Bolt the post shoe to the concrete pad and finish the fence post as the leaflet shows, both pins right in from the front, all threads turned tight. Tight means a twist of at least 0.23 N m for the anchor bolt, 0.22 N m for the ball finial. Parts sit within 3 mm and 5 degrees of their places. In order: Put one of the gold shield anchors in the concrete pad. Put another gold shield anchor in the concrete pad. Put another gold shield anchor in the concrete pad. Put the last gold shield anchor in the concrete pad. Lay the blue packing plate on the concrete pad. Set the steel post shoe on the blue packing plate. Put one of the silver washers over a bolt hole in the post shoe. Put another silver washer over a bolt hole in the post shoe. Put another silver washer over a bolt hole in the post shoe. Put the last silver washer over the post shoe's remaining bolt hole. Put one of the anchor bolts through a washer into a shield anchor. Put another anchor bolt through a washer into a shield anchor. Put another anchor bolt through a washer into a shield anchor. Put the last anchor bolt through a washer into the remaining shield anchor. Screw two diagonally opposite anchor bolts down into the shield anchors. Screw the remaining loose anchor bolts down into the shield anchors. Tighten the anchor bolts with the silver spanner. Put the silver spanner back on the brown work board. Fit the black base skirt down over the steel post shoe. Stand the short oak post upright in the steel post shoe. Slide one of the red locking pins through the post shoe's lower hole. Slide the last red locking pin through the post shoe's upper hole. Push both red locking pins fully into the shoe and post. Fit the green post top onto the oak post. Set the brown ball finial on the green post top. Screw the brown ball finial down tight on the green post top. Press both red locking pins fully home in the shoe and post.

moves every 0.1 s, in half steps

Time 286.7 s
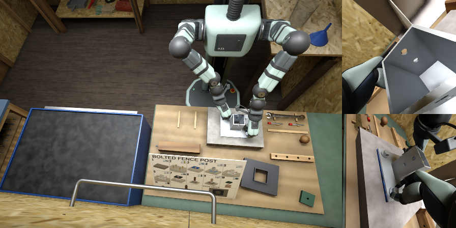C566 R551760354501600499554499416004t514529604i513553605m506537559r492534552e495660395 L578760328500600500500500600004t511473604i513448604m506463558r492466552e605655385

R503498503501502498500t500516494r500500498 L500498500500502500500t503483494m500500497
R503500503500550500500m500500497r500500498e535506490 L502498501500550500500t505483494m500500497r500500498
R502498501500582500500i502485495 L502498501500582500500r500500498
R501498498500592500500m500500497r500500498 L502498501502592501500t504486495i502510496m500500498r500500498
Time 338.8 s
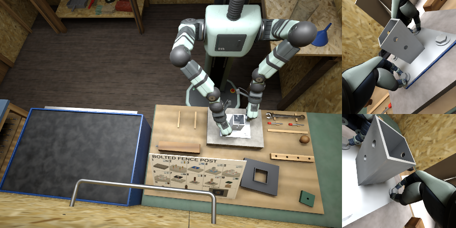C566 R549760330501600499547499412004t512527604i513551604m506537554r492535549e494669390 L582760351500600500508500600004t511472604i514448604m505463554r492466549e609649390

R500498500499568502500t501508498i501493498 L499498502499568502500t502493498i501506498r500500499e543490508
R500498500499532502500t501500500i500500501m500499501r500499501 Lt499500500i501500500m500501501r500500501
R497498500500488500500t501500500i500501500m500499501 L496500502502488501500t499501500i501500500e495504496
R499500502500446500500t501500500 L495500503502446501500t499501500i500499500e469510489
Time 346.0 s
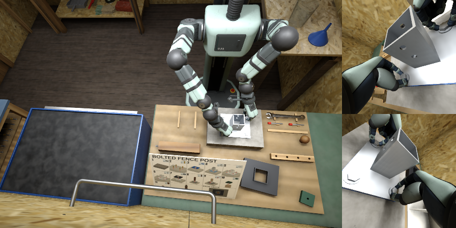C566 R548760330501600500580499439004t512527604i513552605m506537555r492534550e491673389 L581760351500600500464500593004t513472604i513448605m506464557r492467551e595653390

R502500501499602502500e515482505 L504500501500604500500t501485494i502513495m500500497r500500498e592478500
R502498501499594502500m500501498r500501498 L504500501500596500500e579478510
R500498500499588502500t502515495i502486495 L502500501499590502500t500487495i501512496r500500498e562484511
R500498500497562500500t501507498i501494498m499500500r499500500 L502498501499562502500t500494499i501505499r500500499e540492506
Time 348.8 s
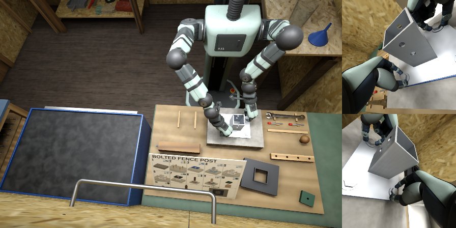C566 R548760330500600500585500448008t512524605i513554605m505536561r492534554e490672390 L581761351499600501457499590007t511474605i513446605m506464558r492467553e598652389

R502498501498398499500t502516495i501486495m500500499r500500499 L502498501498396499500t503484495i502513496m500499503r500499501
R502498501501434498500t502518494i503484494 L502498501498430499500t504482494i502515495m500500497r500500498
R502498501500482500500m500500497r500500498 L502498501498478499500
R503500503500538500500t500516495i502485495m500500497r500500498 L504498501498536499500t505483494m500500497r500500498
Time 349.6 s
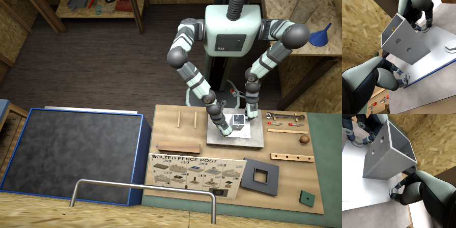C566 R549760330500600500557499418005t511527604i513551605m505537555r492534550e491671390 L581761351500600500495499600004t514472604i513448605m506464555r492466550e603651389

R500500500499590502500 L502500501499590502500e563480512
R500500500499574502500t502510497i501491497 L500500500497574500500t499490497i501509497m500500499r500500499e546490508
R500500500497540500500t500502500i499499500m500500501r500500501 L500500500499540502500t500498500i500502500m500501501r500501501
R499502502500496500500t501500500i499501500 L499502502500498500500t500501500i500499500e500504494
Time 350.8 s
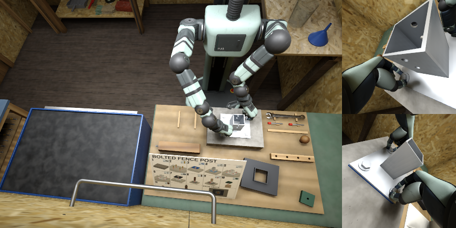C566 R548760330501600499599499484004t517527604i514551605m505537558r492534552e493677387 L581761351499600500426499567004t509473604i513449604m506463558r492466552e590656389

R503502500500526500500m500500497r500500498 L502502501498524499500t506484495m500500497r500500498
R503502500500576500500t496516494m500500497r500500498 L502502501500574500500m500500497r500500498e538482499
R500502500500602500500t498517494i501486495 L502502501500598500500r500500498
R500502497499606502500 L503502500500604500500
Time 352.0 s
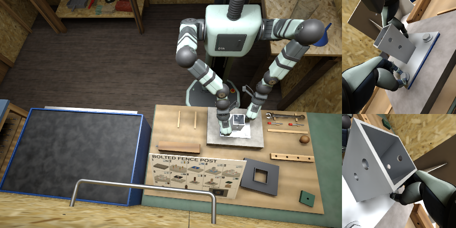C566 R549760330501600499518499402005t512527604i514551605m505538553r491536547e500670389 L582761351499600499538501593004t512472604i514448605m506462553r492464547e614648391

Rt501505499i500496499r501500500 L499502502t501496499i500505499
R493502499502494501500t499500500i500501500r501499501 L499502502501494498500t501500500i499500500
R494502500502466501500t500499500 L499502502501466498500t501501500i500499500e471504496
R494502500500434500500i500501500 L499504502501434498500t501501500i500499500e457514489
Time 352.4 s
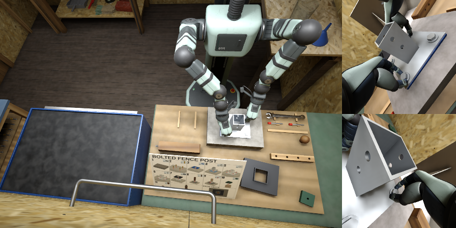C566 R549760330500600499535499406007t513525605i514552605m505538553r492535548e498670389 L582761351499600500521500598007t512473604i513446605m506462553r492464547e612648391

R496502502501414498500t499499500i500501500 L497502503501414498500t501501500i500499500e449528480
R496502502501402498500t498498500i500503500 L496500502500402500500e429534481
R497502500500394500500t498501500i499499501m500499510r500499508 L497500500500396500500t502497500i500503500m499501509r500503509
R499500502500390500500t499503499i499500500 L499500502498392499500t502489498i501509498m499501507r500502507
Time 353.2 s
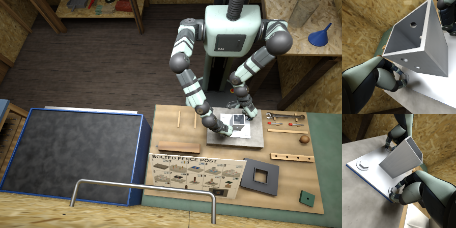C566 R548760330500600499596500474006t513526605i513552605m506537559r491534553e493677387 L581761351499600500432499574004t511473604i514449604m505463556r492466551e591657388

R503502505500592500500t499512497i501490497m500500497r500500498 L503500503498592499500m500500498r500500498e555478500
R502502504500604500500t502514496i502490497r500500498e489480509 L502502501500604500500m500500498r500500498
R502502501499602502500t505514496i502489497m500500498r500500498 L503502500500602500500e592480500
R500502500499594502500t507515496i502488496m500500498r500500498 L502502501500596500500m500499498r500499498e575478512
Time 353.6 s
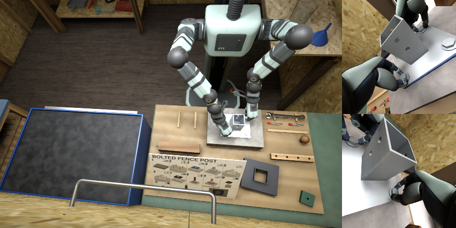C566 R549760330500600499551499414004t509527604i514551605m506537556r491534551e491671390 L581761351500600500502500600004t514472604i514448604m505463554r492466549e606651389

R500502500500588500500t507516495i501488496m500500498r500501498 L502502501500590500500e562482514
R499502502500560500500t508517494i501487495r500501498 L500502500499562502500e540494506
R499502502499524502500t509518494m500501498r500501498 Lt499485495r500499499
L499500502500506500500
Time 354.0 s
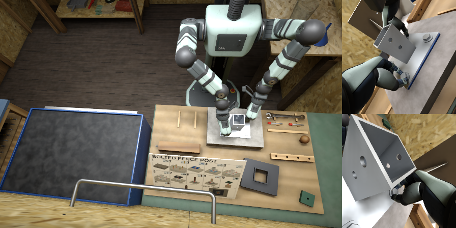C566 R549760330501600499518499402004t507527604i514551605m506537554r491535548e499670389 L581761351499600499538501593004t514472604i514448604m505462553r492464547e615649391

Rt511518494r500501499
R499500502
Rt511516495i501488496m500500499r500501499 Lt499486495
Rt505507498i500495498 L500502500500498500500t499494498i500506498
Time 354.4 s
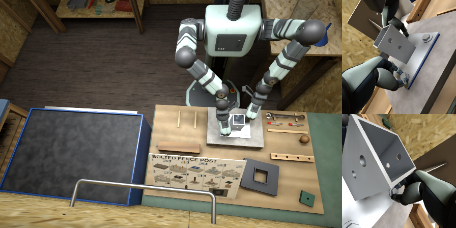C566 R549760330500600499519499402004t508527604i514551605m506538553r491536547e500670389 L581761351499600499538501593004t513472604i514448604m505462553r492464547e615649391

Rt499500500i501500500m500500501r500499500 L499502502500496500500t501500500i500499500
R499502502500474500500t500499500i500501500m500500501r500499501 L500502503501472498500t501500500e484506494
R500502503503438500500 L502502501501440498500t501501500e464514487
R497502503503418500500t501499500i500501500 L499502502500418500500i500499500e446526480
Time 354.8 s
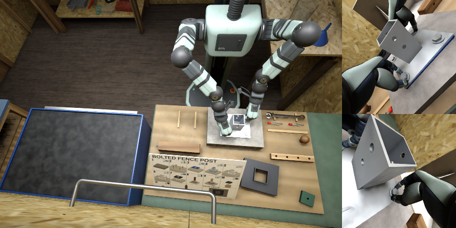C566 R549760330500600500547500412007t508525604i514553605m506538554r491535548e495670389 L582761351500600500508500600007t513474604i514446605m505462553r492464547e612650390

R499502502501404498500t500498500i500502500 L496502502500404500500t500502500e419530483
R500500503501398498500t504505499i499498499m500499509r500498507 L496502502500398500500t501498500i499500500m500501510r500502509
R502500501500392497500t505510498i500493498m500499507r500499506 L499500502500392500500t502491498i500507498m500501508r500502507
R502500501500402497500t504511498i501491498m500500503r500500503 L499500502498400499500t503484495i501513496m500500503r500501503
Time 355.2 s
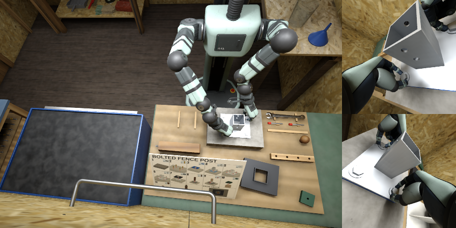C566 R548760330501600499595499469007t512526604i513553605m506536560r491534553e491675388 L581761351499600500437499578006t511474604i513448604m505464560r492466553e595655388

R502500501500442500500t501511498i502491498m500500498r500501499 L500500500498440499500t503483495i502513496m500500497r500500498
R502500501500492500500t499511497i502490497r500500498 L502500501500490500500t504484495
R503502503500548500500t497511496i501489496m500500497r500500498 L502502501500546500500m500500497r500500498
R503502503500588500500t498513496i502488496r500500498 L502502501500588500500r500500498
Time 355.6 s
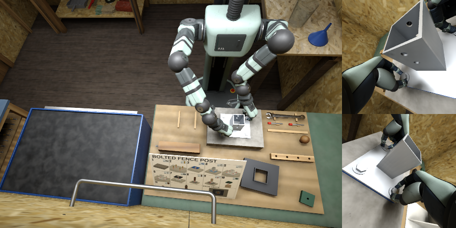C566 R548760330501600499592499461005t509527604i513552605m506537557r491534551e492676388 L581761351500600500444500583004t512473604i514448604m505464556r492466550e592656389

R502502501500604500500t500514496i502487496m500500498r500500498 L502502501500602500500m500500497r500500498e581480496
R500502500500606500500t504515495i502486495m500500498r500501498 L501502498499604502500e595482497
R498502499499598502500t507516495r500501498 L500502500499598502500t501485495m500499498r500499498e580478508
R497502497499592502500t510517495i501486495m500501498r500501498e551494493 L502502501499590502500e565482514
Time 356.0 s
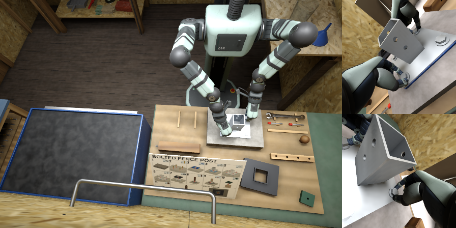C566 R548760330500600499539499408003t504528603i514550604m506537555r491535549e494670390 L582761351500600500516500599004t514473604i514448604m505463553r492465548e609650389

R500500503500568500500 L499502502499568502500e546492508
R502500504500532500500 L499500502499534502500
Lt499485495i502513496r500499499
R502500507
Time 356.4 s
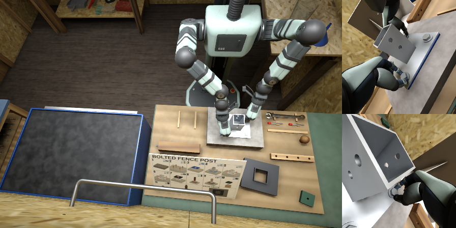C566 R548760329501600499517498402001t503530603i515549604m506538554r491536548e499670389 L581761351499600499538501593005t514472604i513448605m505463553r492464547e616649391

hold
Rt506507499i500494498 Lt499492498i501507498
R503500505502498501500t500499500i500499500 L499502502t501500500i500499500r500501501
R502500507502478501500i500501500 L499502502501480498500e482506493
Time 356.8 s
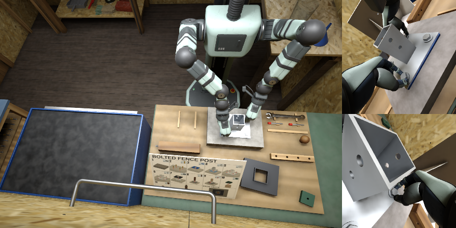C566 R549760329500600499520499402002t501529603i515550605m506538554r491536548e500670389 L582761351499600499536501593006t514474604i513447605m505463553r492465547e616649391

R502502507503444500500t501499500 L500504503501444498500t500501500i500499500e461512487
R500502506503420500500t502499500 L497502503501420498500i500499500e446524480
R500500503501406498500t502499500i500500499 L496500502501406498500t500501500i500499500e425530483
R500502503501398498500t511501502i498503501m499499509r500498508 L499500502500398500500t500501500i499498500m500501509r500501508
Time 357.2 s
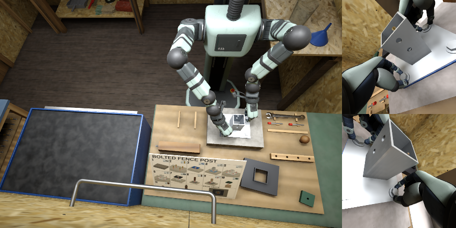C566 R549760330500600500573500432006t503527603i514553605m506537554r491536548e491672390 L581761351499600501476499597009t512475604i513445605m505463553r492465548e605652388

R500500503501394498500t511502501i499499500 L499500502498392499500t501494499i500504499r500501507
R500498503500398500500t508509498i500492498m500500505r500499504 L499500502498394499500t502487496i501511497m500500504r500500503
R503500503500434500500t503515495i502485495m500500498r500501498 L499500502498432499500t503482494i502515495m500500498r500500498
R504500501500482500500t501516494i503484494r500500497 L502500501500480500500
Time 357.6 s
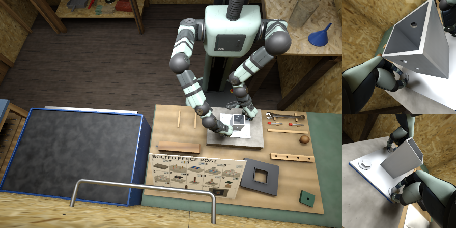C566 R548760330500600499599499485004t511528604i513552605m505536560r491534553e494677387 L581761351500600500426500567004t510473604i513448604m506464559r492466552e590657388

R505502504500538500500t499516494m500500497r500500498 L504502501500536500500m500500497r500500498
R503502503500584500500m500500497r500500498 L504502501500582500500t504485495r500500498e545480500
R503502503500604500500r500500498e482478511 L502502501499602502500i502512496m500500497r500500498
R502502501500608500500m500500497r500500498 L503502500499604502500t500485495r500500498
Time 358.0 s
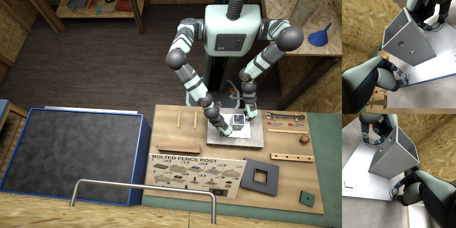C566 R549760330501600499572499431002t503529603i515550604m505536556r491534550e490673389 L581761351500600500476500597004t515473604i513448604m506464555r492466550e599653388

R498500499499600502500 L502502501499598502500e584478507
R496500499499592502500t509515496i500488496m500500498r500501498 L500502500500592500500t496485495m500499498r500499498e561478515
R496498502499576502500 L497502500497576500500e547490509
R499498504500540500500t512513497m500501498 L493500502499542502500
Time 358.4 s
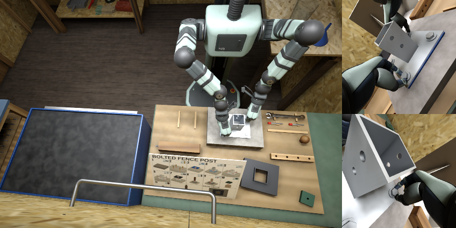C566 R549760329500600499524499403000t501532601i515549604m505536554r491535548e498670389 L582761350500600499532501595003t513471603i513449604m506463553r492465548e614649391

R499500504500514500500
Rm500501499r500501499 Li502512496r499499499
R500500506
Rt512510498i501490496 Lt500492498i502507498
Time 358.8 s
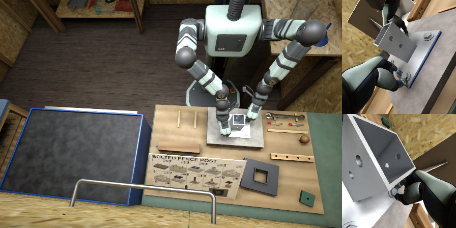C566 R548760329500600499518499402000t501533602i514549604m505538553r491536547e500670389 L582761350500600499537501593003t512471603i513449604m506463553r491464547e616649391

R500500506500498500500t511503500i500495498m500499502r500499502 Lt500499500i500501500r501501501
R500500506500484500500t510494502i499503500m500499506r500499504 L493500505502486501500t500501500i500499500e485504495
R502500507501452498500t509489502i498507501r500497506 L493502505502452501500e464510490
R502502507501424498500t510489502i498507501m500500504r500498506 L493502505500424500500i500500499e449522482
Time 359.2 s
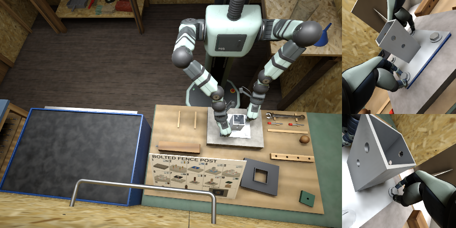C566 R548760330500600499533499406004t504528603i513553604m505536557r492534551e496670389 L582761351500600500522500598005t511473604i513447604m506463553r492465548e612649390

R503500505501408498500t512491502i499506501r500500504 L495500503500408500500t501501500e429528481
R502500501501400498500t507498502m500500504 L496500502500400500500t503502501i500497501m500501505r500501504
R500500500501394498500t501505501i500501501 L497500500500392500500t503495499i501503500m500501508r500501507
R497500500500394500500t498507500 L497500500500392500500t504487497i502510498m500500505r499500504
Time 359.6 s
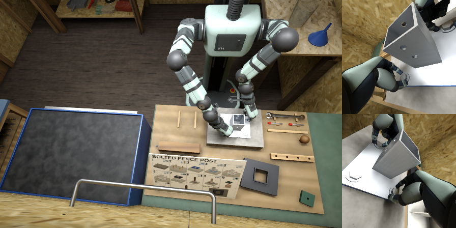C566 R548760330500600500593500462012t515523605i512559606m505536562r491534555e491674389 L581761351499600500443499582006t511474604i513447605m506464559r492466553e595654389

R500500500500424500500t498503499i501498500 L499500502500422500500t503483494i502515495m500499499r499499499
Rt499510497i501489497m500500499r500500499 L502500501t504484495i501512496m500500497r500500498
R503500503500528500500t500511497i502488497m500500498r500500498 L503500503498524499500t506484495i501513496r500500498e513498498
R503500503500578500500t500511497i501490497m500500497r500500498 L503500503498574499500i502512496m500500497r500500498
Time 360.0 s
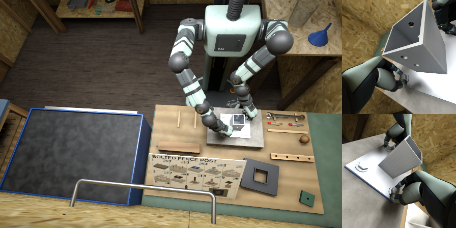C566 R548760330500600499597499476006t513526604i513553605m505536561r491534554e492676388 L581761351499600500432500573004t509473604i513449604m506463557r492466551e592656388

R503500503500600500500t501512497i501492498m500500497r500500498e478478513 L503502503500598500500
R502502501499606502500t504513496i501491497m500500497r500500498 L502502501500604500500
R500502500499602502500t508514496i501490497m500500497r500500498 L500502500500600500500t500485495m500499498r500499498e585478505
R502500501500594500500t510514495i501488496r500500498 L500504500499594502500e568478514
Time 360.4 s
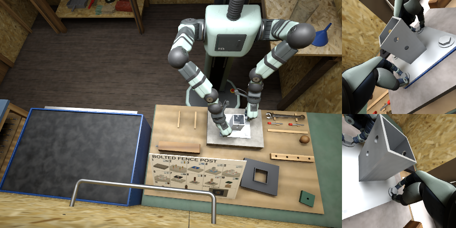C566 R548760330500600500546500411004t507528604i513551604m506537557r492534551e492671390 L582761351500600500509500600004t518472604i513448604m506463554r491465548e608651389

R503500503498582499500t510515495m500500498r500500498 L499502502499582502500t494485494r500499498e552486510
R503500503497548500500t511517494i502488496m500500498r500500498 L499500502499548502500
R502500501499516502500 Lt491486495i503514495r500499499
Rm500501498r500501498
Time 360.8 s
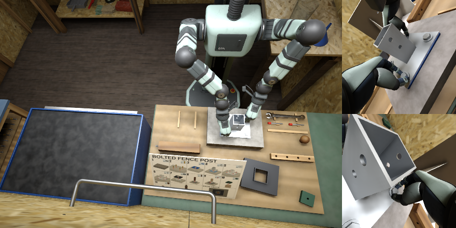C566 R549760330500600499518499402004t509528604i514552604m506537555r492534549e499670389 L582761351500600499537501593004t519471604i513447605m506462553r491464547e615649391

Lt489486495i503515495
Rt507512496i500491497m500500499 Lt494490497i501510497
Rt502503499i500497499m500499501r500499501 Lt501497499i499502499
R502500501500492500500t500499500i500501500 L507502498501490498500t504500500i499498500
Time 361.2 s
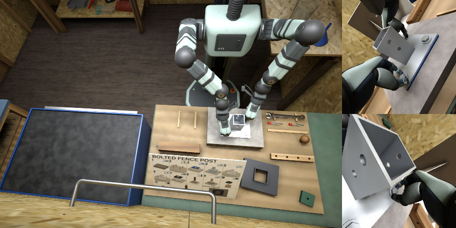C566 R549760330500600499519499402005t508527604i514552604m506537554r492534548e500670389 L581761351499600499537501593005t516472604i513447605m506462553r491464547e615649391

R502502501502460501500 L507504498501458498500t504501500e470508492
R499502502503430500500t500499500i500501500 L503502500501428498500i500499500e458518485
R499500502501412498500t501499500i500501500 L499502502501412498500t501501500i500499500e438528480
R499500502500402497500i500501500 L497502500500402500500t500501500
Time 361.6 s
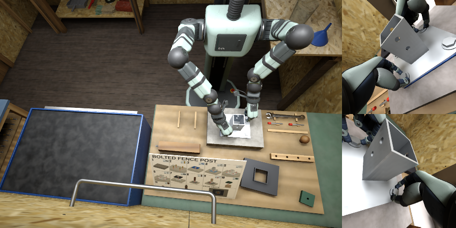C566 R549760330500600500567500426008t509525604i514554605m506536555r492534549e492671390 L581761351499600501484499599008t518474604i513445605m506462553r491464547e607651389

R498500499500396497500t504500501i499502501m500500508r500500506 L500500500500394500500t495500500m499501509r500503509
R498500499500392500500t503507499i500496499m500500507 L500500500498388499500t495493498i500505499m499501508r500503508
R501498498500414500500t503514497i501489497m500501502r500501502 L500500500498412499500t497490497i501507498m500500504r500501504e448534490
R503500500500460500500t501512497i501490497m500500498r500500498 L502500501498460499500t500489497i501508498m500500498r500499498
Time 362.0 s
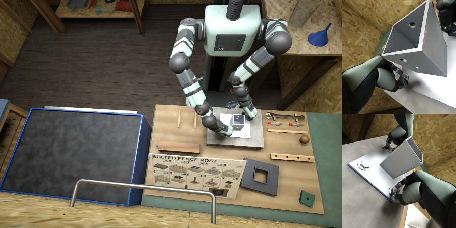C566 R548760330500600499599500484005t513527604i513553604m506537560r492534553e493677387 L581761351499600500426499567007t511474604i513446604m505463560r491466553e591657388

R504500501500514500500t501511496i501490497m500500497 L506500502498512499500t503489497i501508498
R505502504500568500500t500513496i501489497m500500497r500500498 L506500502498564499500t504488497i501509498m500500497r500500498
R503502503500598500500t501514495i502488496r500500498e473480513 L504500501500596500500t503487496i501509497r500500498
R502502501500608500500t504516495m500500497r500500498 L504500501500606500500t502486496i502510497m500500498r500500498
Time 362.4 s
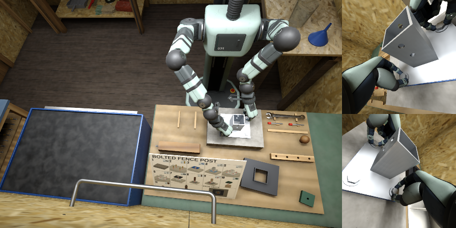C566 R549760330501600500584499446005t508527604i514552604m506537557r492534551e490674389 L581761351500600500459499591005t514473604i513447604m505463556r491466551e597654389

R500502500499604502500t507517495i501488496r500500498 L504502501499602502500t500486495i502512496m500500498r500499498e591480502
R498502499499594502500t511516495m500500498r500501498 L504502501499594502500e575480512
R500500500499584502500 L503502500499584502500t495486495i502513496m500499498r500499498e559486511
R505500504499554502500t508516495i502487495m500501499r500501498 L500500500499554502500
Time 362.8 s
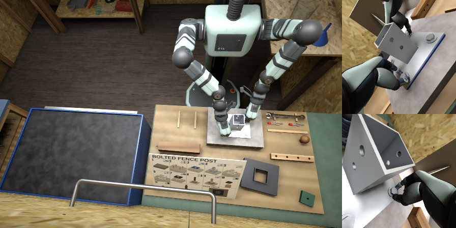C566 R548760329500600499522499403002t505529603i513550604m506537554r492535548e497671389 L581761351499600500533500594004t520472604i513447604m505463554r491464548e613649391

R506500505500522500500 L500500500497522500500t491486495
Lt495485495m500500499r500499499
R505498507500500500500
hold
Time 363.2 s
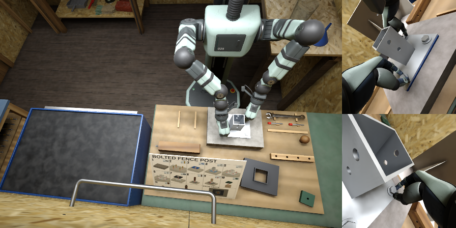C566 R547760330500600499517499401000t507532603i513550604m506537553r491535547e499671389 L580761351499600499538501593004t518472604i513449604m505462553r491463547e615649391

Rt505510497i502489497m500500499r500501500 Li502511496
R512500505t502503499i501496499 Lt496489496i501508497m500500502r500501502
R512500505501492498500t500499500i500501500m500500501r500499500 L507502501501494498500t495498499i500501500m500500504r500501504
R512500505501464498500t500499500m500500501r500499500 L507502501501464498500t495505500i500495501m500501508r500503506e473506495
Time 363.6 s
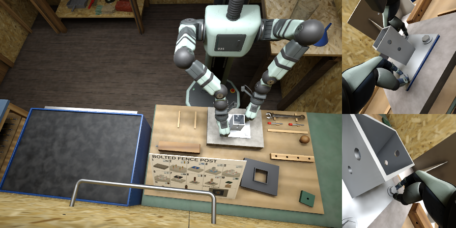C566 R548760330500600499522499403001t505531603i513552605m506537553r492535547e499671389 L581761351499600500533501594005t518472604i513448604m505463556r491465550e615649391

R510500506503432500500t501499500 L507504501501432498500t494506500i499495501m500501505r500501505e456516486
R506500505503412500500t502499500i500500499 L504502501501414498500t494506501i499496501m500500502r500501504e443526480
R505500504501402498500t503498500i500501499 L502500501500402500500t496505501i499497501m500500502r500500503
R503500503500398497500t509503501i500500501m499499508r500499508 L502500501500394500500t500496499i501503499m500500503
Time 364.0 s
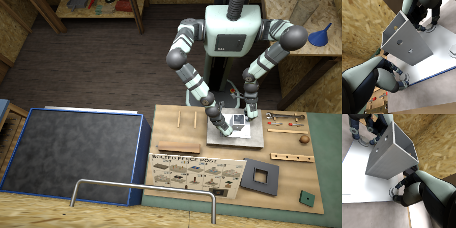C566 R549760330500600500578500438006t505527603i513554604m506537554r492535547e490673390 L581761351499600500468499595013t511479605i513443606m506464560r491466555e602652389

R502498501500394497500t509510498i501493499m499499507r500499507 L503500503500392497500t501488498i501509498m500500501r500500499e420536492
R502498501500408500500t508517496i502486497m500500502r500500502 L503500503500406497500t502488497i501510497m500500498r500500497
R504500501500452500500t504517495i502485495m500500497 L503500503500450500500t501494499i500505499
R505502504500504500500t502517494 L503500503500504500500t504493498i501506498m500500497r500500498
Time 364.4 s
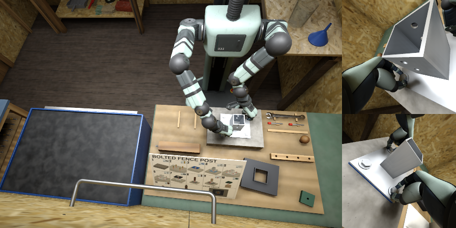C566 R548760329501600499599499484004t512528604i513552605m505536557r492534551e493678387 L581761351499600500426499567006t509474604i513447605m506464559r492466553e591657388

R503502505502558501500t500517494m500500497r500500498 L503500503498556499500t505491498i501507498r500500498
R503502505502594501500r500500498 L503502503498592499500t505490498i501508498m500500498
R503502503499606502500m500500498r500500498e491478511 L504502501499604502500t503489497i501509497m500500498r500499498
R500502500499606502500 L504502501500604503500t500489497i501511497e595478500
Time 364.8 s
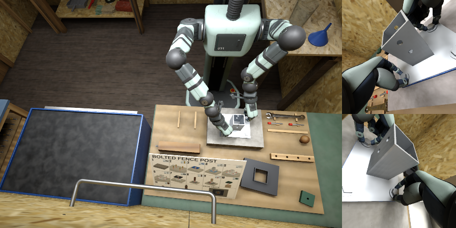C566 R549760330501600499567499426002t503529603i513552604m505536555r492534549e490673389 L581761351500600500484500599004t516472604i513448604m506464557r491465550e601653389

R498502499499598502500t510516495m500501498r500501498 L503502500500596500500t498489496i502512496m500499498r500499498e579478510
R500500503500590500500 L502502501500590500500t496488496i502513496e563484512
R502500504500564500500 L500502503499564502500t494486495m500499498r500499498e542494507
R503500505499526502500 L500500503497526503500t491485495i502514495
